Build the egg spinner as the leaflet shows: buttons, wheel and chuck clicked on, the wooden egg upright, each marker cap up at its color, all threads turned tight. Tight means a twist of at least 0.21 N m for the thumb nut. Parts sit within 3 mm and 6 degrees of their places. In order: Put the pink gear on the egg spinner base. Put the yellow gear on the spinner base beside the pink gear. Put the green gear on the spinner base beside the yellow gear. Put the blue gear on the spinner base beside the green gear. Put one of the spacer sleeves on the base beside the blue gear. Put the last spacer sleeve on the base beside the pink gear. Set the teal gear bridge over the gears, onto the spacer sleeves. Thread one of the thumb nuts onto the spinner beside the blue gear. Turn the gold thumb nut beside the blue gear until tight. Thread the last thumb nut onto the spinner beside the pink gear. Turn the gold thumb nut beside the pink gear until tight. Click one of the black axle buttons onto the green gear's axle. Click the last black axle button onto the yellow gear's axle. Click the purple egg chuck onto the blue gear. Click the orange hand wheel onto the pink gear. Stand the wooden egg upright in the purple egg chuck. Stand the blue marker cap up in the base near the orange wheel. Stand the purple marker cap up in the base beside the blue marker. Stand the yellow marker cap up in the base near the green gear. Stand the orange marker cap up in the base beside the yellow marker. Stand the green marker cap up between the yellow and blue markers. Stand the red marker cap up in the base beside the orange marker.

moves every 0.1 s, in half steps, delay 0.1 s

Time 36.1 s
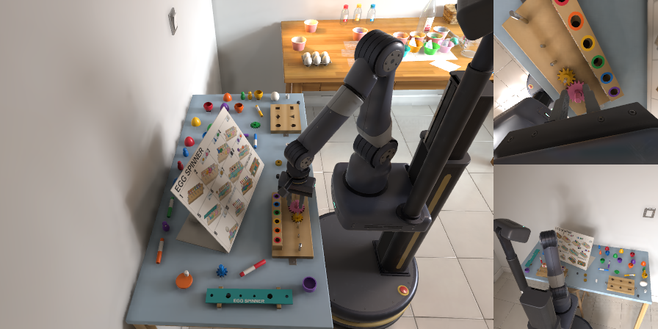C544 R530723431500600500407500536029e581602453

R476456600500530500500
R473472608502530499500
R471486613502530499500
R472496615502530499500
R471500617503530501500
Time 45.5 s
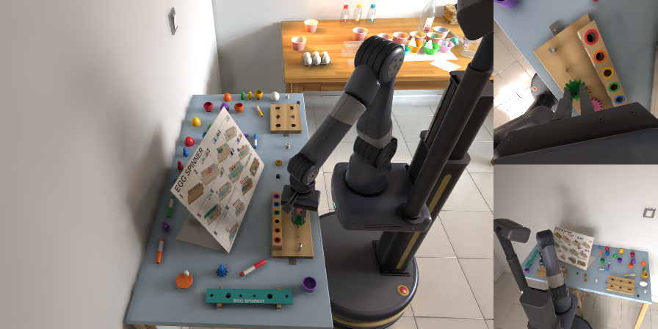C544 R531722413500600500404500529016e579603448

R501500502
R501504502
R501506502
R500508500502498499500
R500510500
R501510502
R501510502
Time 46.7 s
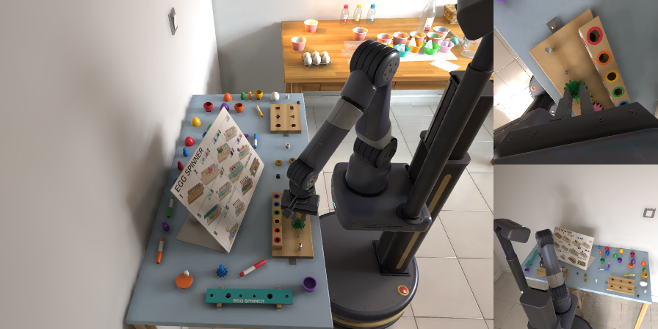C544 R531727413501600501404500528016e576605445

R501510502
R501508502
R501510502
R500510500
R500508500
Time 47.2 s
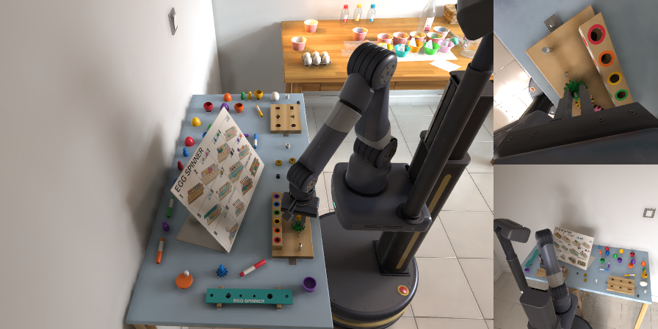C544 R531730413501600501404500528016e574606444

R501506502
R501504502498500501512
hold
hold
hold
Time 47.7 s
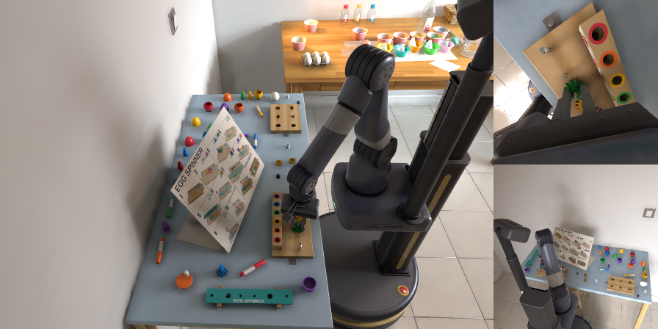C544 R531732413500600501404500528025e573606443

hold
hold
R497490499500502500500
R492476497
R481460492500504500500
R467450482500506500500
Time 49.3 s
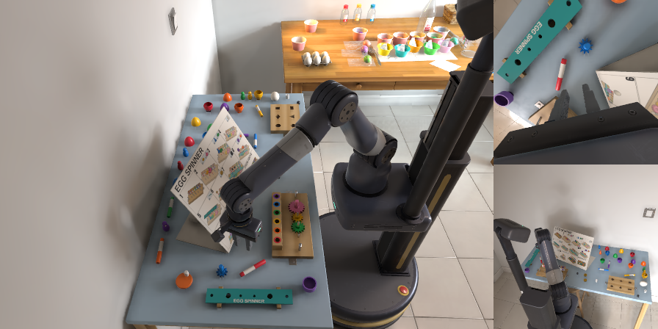C544 R484718386501600501411500546028e550623429

R430520460499508503500
R449524471
R471520485498502501500
R486514493498502501500
hold
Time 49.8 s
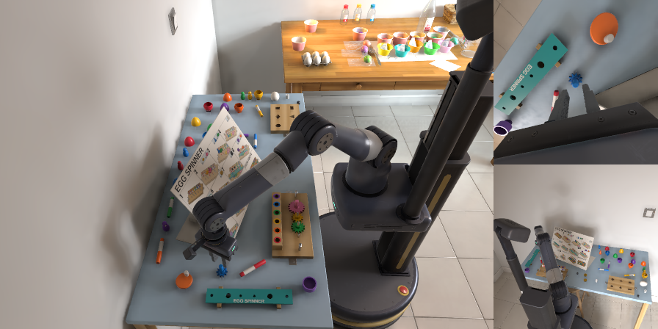C544 R469724378501600500414500551028e537640422

R500500500
hold
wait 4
R504496503
hold
hold
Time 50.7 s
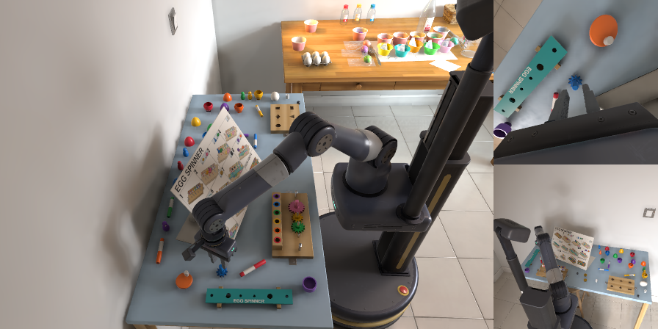C544 R469724378500600500414500551028e537640422

R503498501
hold
R503504501
R503514501
R503524501
R500532500
R500532500
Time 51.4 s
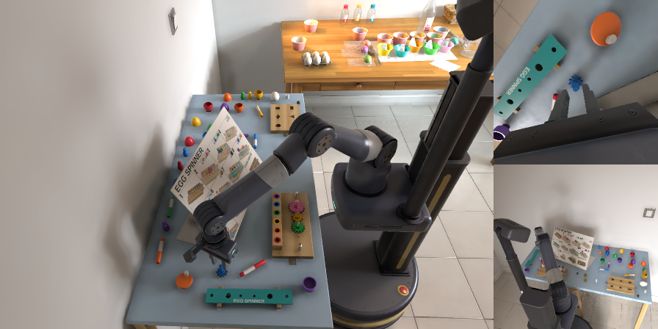C544 R469728378500600500414500551028e536641421

R501522502
R501510502
hold
hold
R504498503501500502472
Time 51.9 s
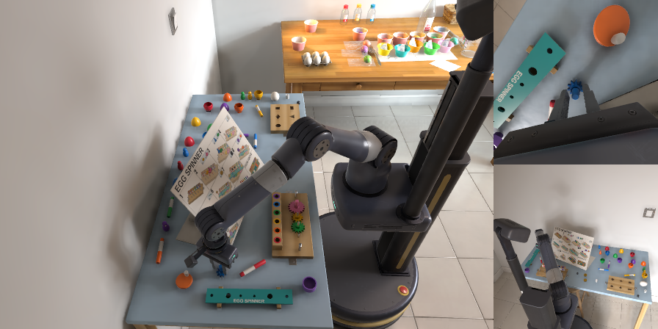C544 R469733378500600500414500551028e535644420

hold
hold
hold
hold
hold
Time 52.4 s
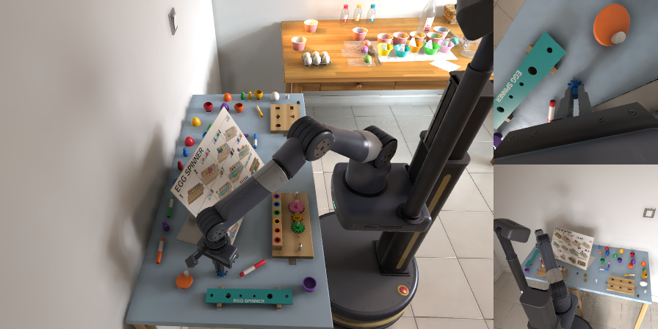C544 R469733378499600501414499551011e535643420

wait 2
R504490503
R509478505
R521462512500502500500
R536452521
R555446532500504500500
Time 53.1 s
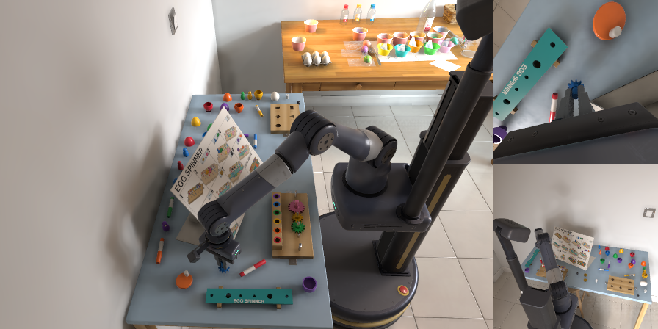C544 R472728379499600500415499552011e537639422

R570448540
R582458548500504500500
R589472553501506497500
R596486554501506497500
R601494554500504500500
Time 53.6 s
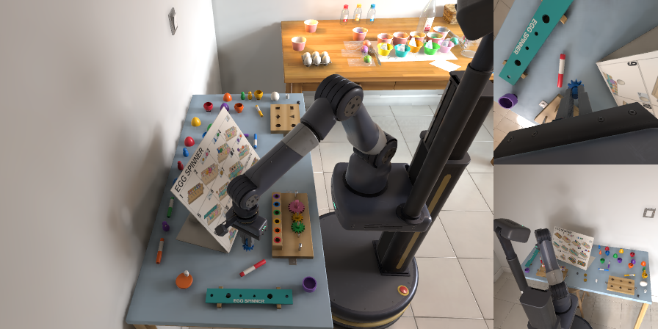C544 R493717391499600500417499556011e553620431

R604498548500504500500
R604500542502504499500
R602508534502506499500
R594514526
R575520518499502498500
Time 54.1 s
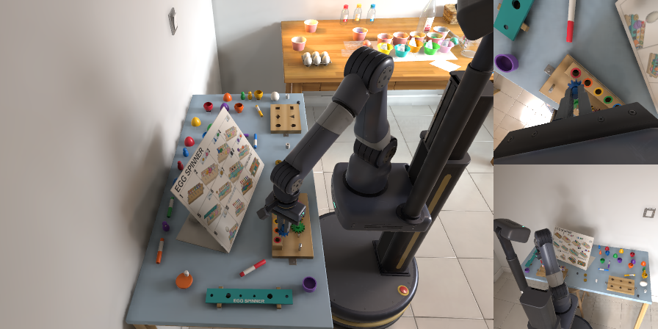C544 R521718402499600501420499559011e572607441

R554522512499502498500
R532520507
R516514506
R506508504
R503502501500502500500
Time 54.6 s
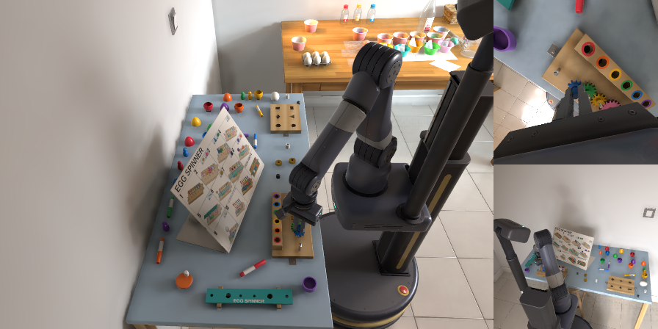C544 R531724404500600501420499560011e577605443

hold
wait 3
R498500501
hold
hold
hold
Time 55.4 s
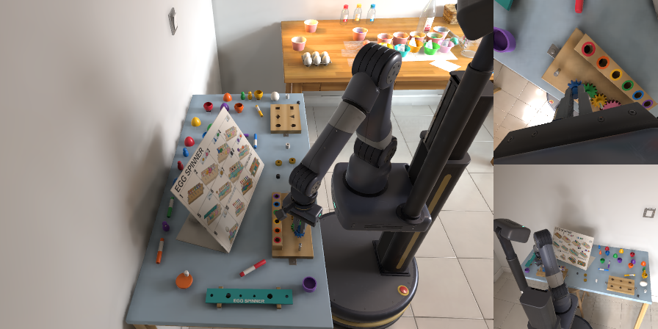C544 R531724404500600501421499561011e577605442

R499500503500498500500
R499502503502498499500
R501506502502498499500
R501510502
R501510502
R501510502
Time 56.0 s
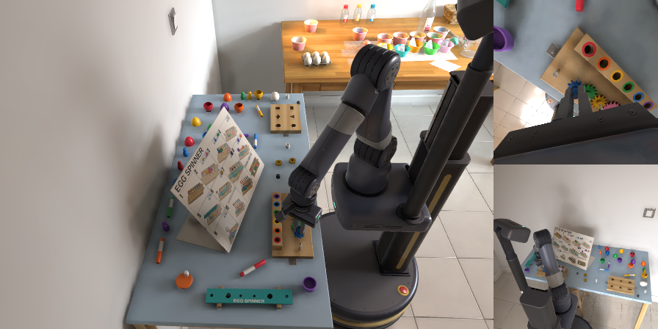C544 R531725404500600502420499560011e575606441

R501510502
R501510502
R501508502
R501506502
R501504502500500500512
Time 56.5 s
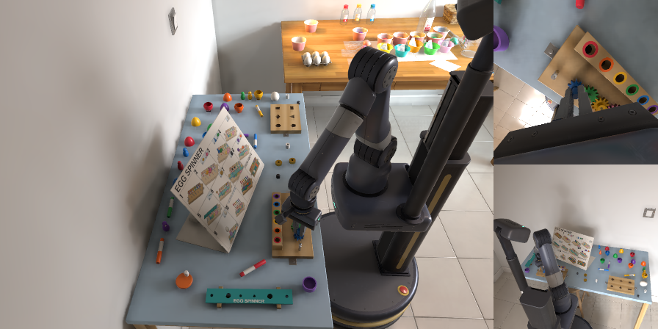C544 R531728404500600502420499560011e574607440

hold
hold
hold
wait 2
R499490503
R499476503500502500500
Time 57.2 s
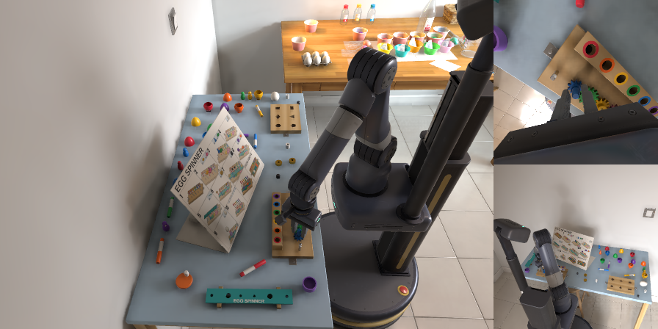C544 R531729404500600502420499560023e573607440

R500458509500510500500
R500444520500518500500
R502444541498526501500
R502454565498534501510
R503472591500538500500
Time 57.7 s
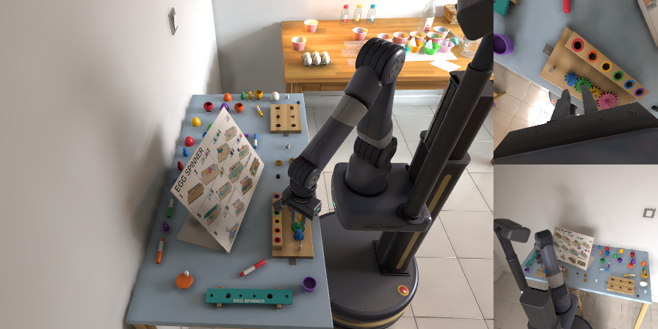C544 R531718409500600501428499569023e581603447

R504488611500538500500
R503498618500538500500
R503500623502540499500
R503500623502540499500
R503500623501540502500
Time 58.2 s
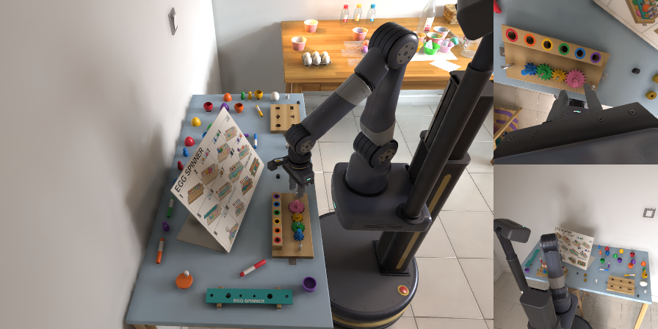C544 R531714438500600500457500591033e591600460

R502500621503540501500
R503500623502540499500
R503500623502540499500
R503500623503540501500
R502502621503540501500
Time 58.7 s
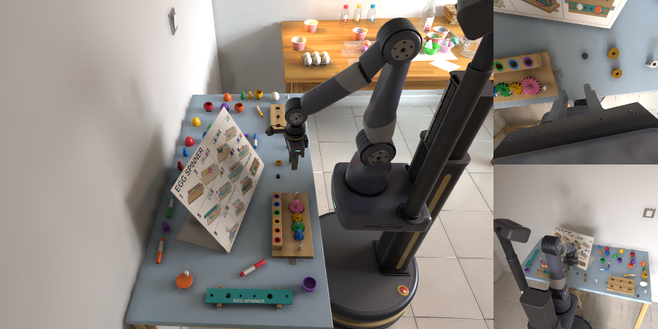C544 R532714471500600499495501600033e595600464

R501502623502540499500
R501500623502538499500
R502504621502538499500
R502514607502538499500
R501526590502536499500
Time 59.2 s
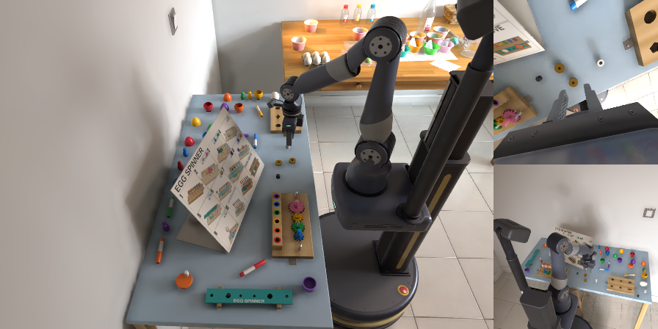C544 R533714504500600499531501595033e588601471

R502536565503530501500
R502542541503524501500
R500536520502514499500
R499524507502506499500
R500512500
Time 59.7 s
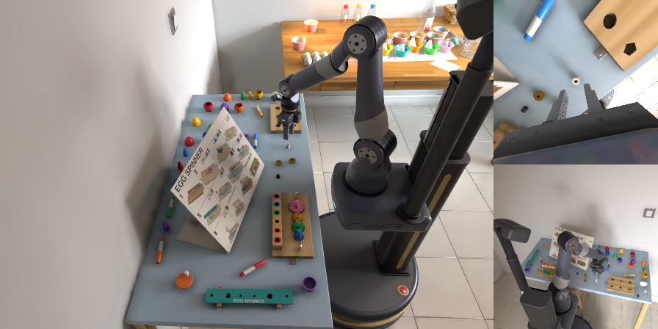C544 R534723519500600499554500584033e579604481

hold
hold
hold
hold
R500514500
R500528500
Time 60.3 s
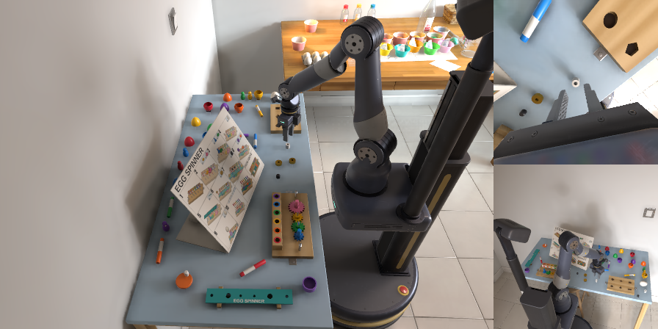C544 R534725519500600500555500584033e578605482

R500542500
R500548500
R500538500
R500522500
R502508499
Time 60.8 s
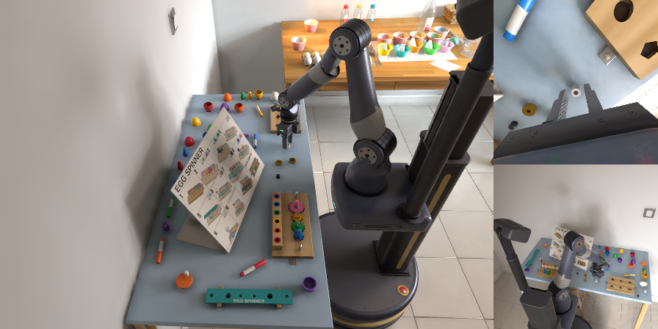C544 R533735520500600500555500584033e571608487

R502502499
hold
R500500500500500500467
hold
hold
hold
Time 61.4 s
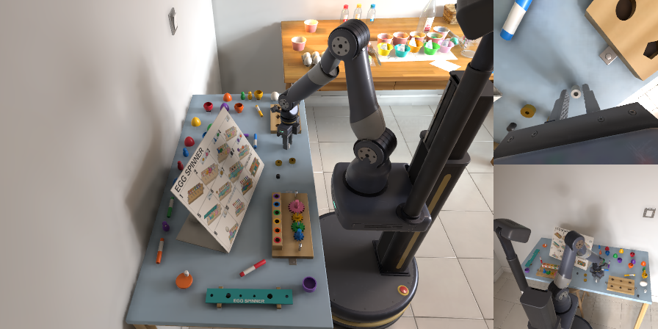C544 R534736519500600500555500584024e570609488

hold
hold
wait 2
R500490496
R499476489500496500500
R501460475500490500500
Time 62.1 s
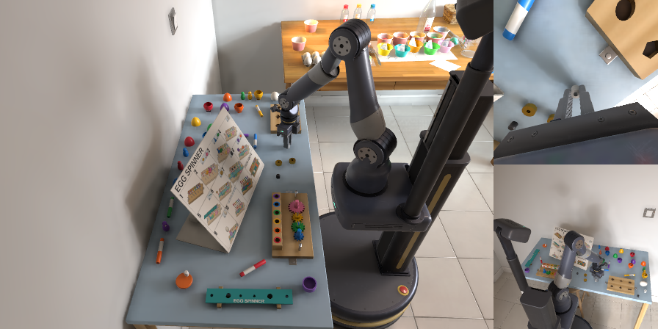C544 R533735519500600500555500584016e571608487

R500444458498484501500
R499434436498476501500
R500432420500470500500
R499444405500468500500
R498462397498468501500
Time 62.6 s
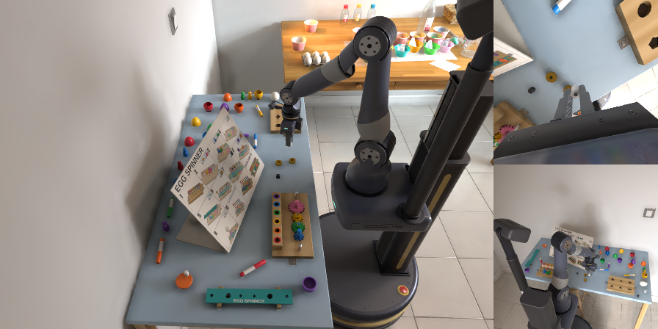C544 R533719503500600501536499593016e584602473

R496480389497466499500
R497490382497464499500
R496498380498466501500
R498500379498466501500
R497500377497466499500
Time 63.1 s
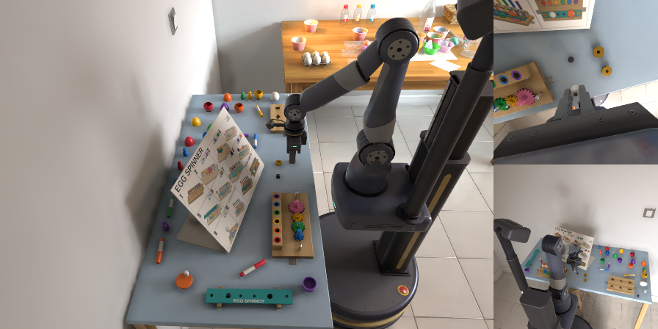C544 R532715471500600501504499600016e594600464

R498500379497466499500
R496502380498466501500
R496500380498466501500
R496500378497466499500
R496502378497466499500
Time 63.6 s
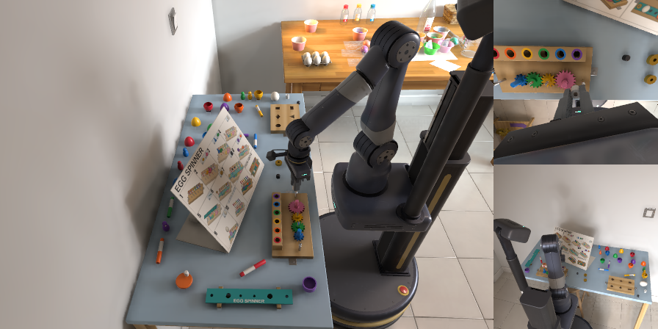C544 R531714438499600501472499596016e592600460

R497504377497466499500
R496504380497468499500
R496510383498468501500
R496518389498468501500
R499522408497474499500
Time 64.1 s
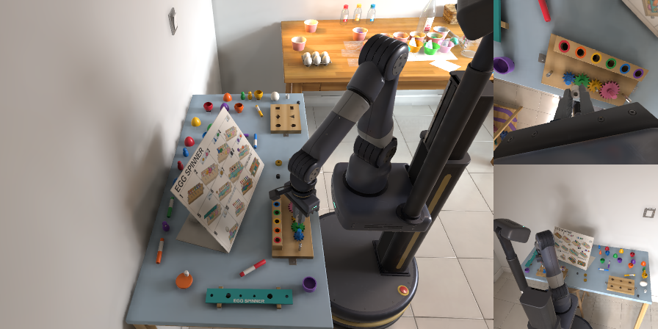C544 R530716406499600501444499583016e582603448

R497524433497480499500
R499520461498488501500
R500514480
R499508494500498500500
hold
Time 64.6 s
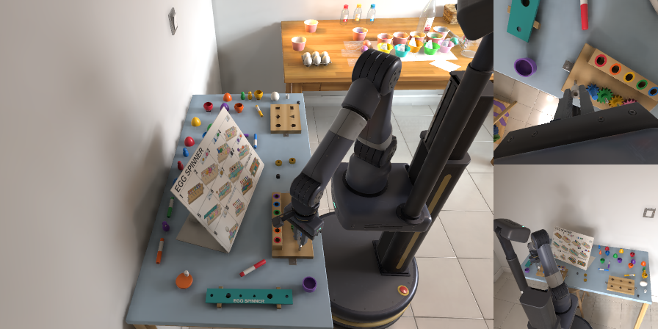C544 R530721392499600500434499575016e575607438

hold
hold
R501500502498500501500
R501502502
R502504504498500501500
R502508504
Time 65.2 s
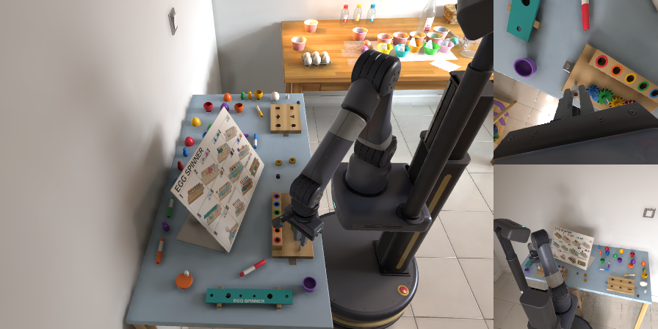C544 R530722392499600500433500575016e575607437

R501510502498500501500
R501510502
R501508502
R501508502
R501510502
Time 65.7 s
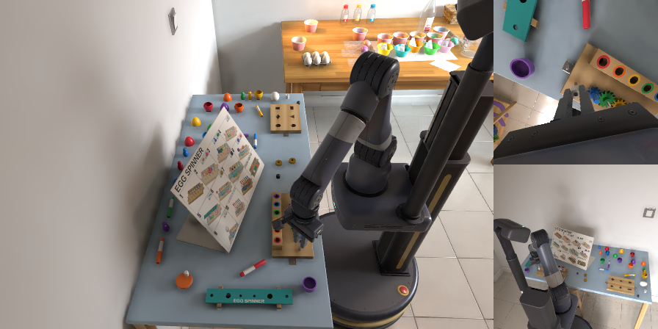C544 R530725392499600499433500575016e574608436

R499510503
R499508503
R501508502
R501510502
R501510502
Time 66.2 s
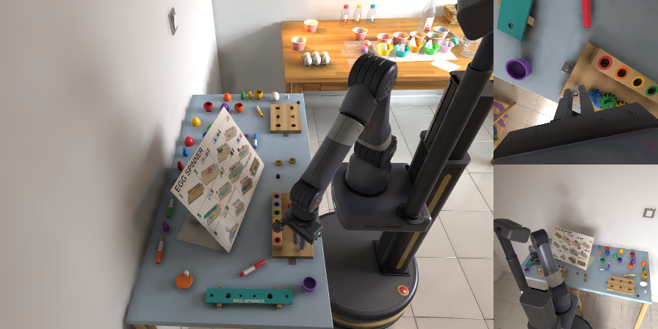C544 R530728392499600499433500575016e573608435

R501510502
R501508502
R501508502
R501510502
R501510502
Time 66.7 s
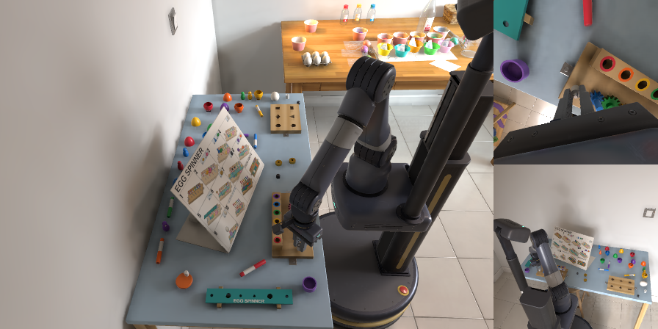C544 R530730392499600499433500575016e571609434

R501506502
R501502502500500500513
hold
hold
hold
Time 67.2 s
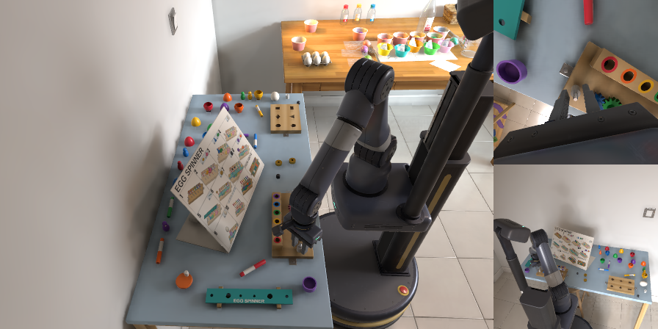C544 R530732392499600499433500575029e571610433

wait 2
R501488502500502500500
R499472503500504500500
R501450506500508500500
R501436515500514500500
R502434537498520501500
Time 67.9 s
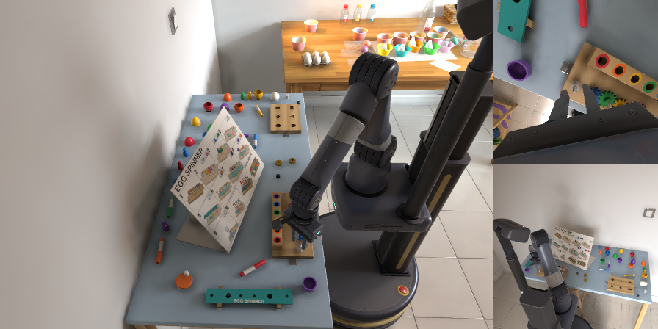C544 R530724393499600499437500578029e573608436

R504442560500524500504
R507464585500526500500
R506484606500526500500
R507496618500526500500
R507500623502526499500
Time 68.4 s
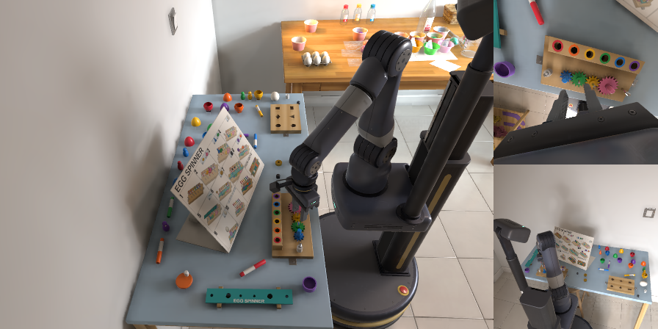C544 R531714414498600498457501590033e585602451

R508500625502526499500
R508500625502526499500
R508502625502526499500
R505502624502526499500
R505500624502526499500
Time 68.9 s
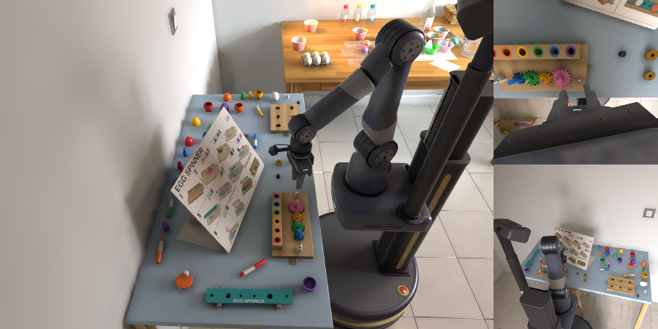C544 R533714448499600498481501598033e596600462

R508500625502526499500
R508502625502526499500
R505502624502526499500
R506502625502526499500
R506500625502526499500
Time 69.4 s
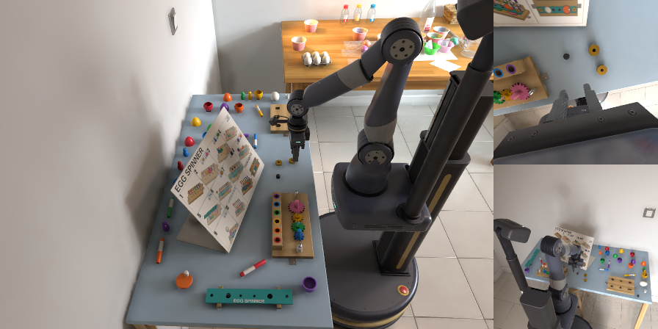C544 R535714482499600498506502600033e597600464

R506500625502526499500
R505502624504526498500
R505502624504526498500
R507502627502526499500
R507502627502526499500
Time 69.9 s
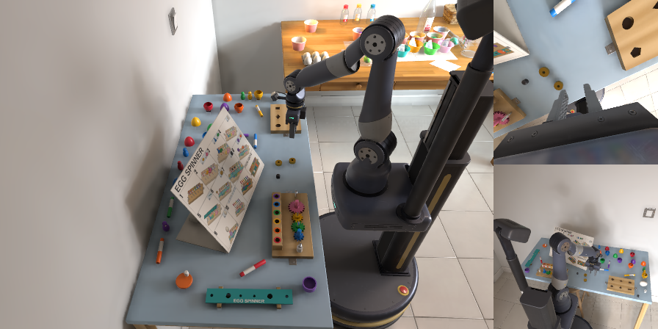C544 R537714515499600498530502595033e588601473

R506502625502526499500
R506502625502526499500
R506502625502526499500
R506502625502526499500
R506502625502526499500
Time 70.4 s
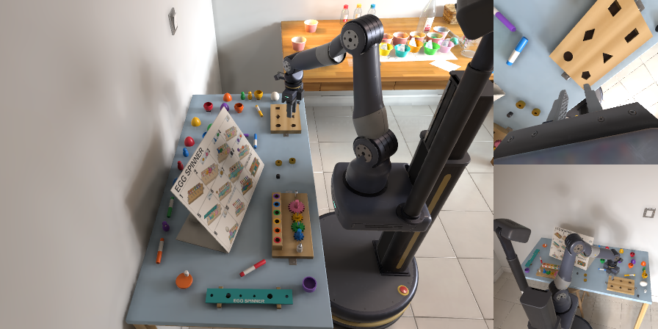C544 R540714549499600498553502585033e580606491

R505502624502526499500
R505502624502526499500
R506502625502526499500
R507502623502526499500
R507502623502526499500
